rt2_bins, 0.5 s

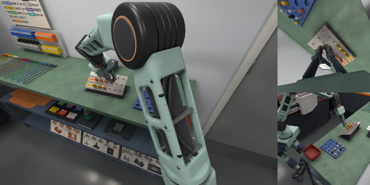R 627 185 131, 46 -21 -86, -46 77 -44, 13. Base. Camera 3 123 561, 74 -11 -66, -15 -99 0

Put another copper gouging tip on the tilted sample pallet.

0 136 122 112 126 127 128 255 128 128 128
